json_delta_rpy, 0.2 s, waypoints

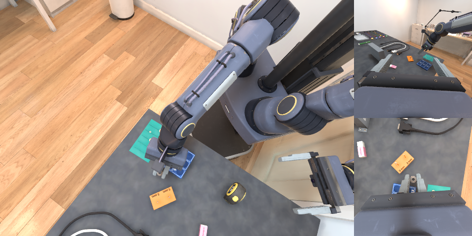R 528 254 856, 28 41 -87, 83 -56 0, 18. L 223 376 1010, 97 -17 -15, -17 -99 1, 110. Camera 553 301 1444, -20 -34 -92, -96 26 11

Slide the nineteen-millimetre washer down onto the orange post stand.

{"right": {"position": {"x": -9.5, "y": 55.3, "z": -6.1}, "rotation": {"roll": 0.6, "pitch": -0.3, "yaw": 6.0}, "grip": 0.11}, "left": {"position": {"x": 0.2, "y": 0.0, "z": -0.1}, "rotation": {"roll": 0.1, "pitch": -0.1, "yaw": 0.0}}}
